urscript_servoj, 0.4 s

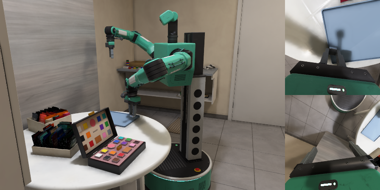R joints 140 63 -118 114 -64 97 -132, 468 -340 1106, 0 0 -100, 0 100 0, 110. L joints 90 49 -115 131 -108 71 116, 403 193 770, 1 0 -100, 51 -86 0, 25. Torso joints 555. Base. Camera 666 1563 1258, -23 -94 -25, -97 24 -1
servoj([2.4408, 1.0974, -2.0575, 1.9972, -1.1095, 1.6984, -2.3070]) # right
rq_move(0) # right
servoj([1.5624, 0.8519, -2.0073, 2.2784, -1.8831, 1.2403, 2.0219]) # left
rq_move(197) # left
set_torso([0.555])
set_base([0.000, 0.000, 0.0000])

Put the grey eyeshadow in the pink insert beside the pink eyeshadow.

servoj([2.4499, 1.0942, -2.0637, 1.9933, -1.1044, 1.6992, -2.3098]) # right
servoj([1.6572, 1.1063, -2.0337, 2.2745, -1.8036, 1.2493, 1.7995]) # left
rq_move(208) # left
set_torso([0.552])
set_base([0.000, 0.000, 0.0003])
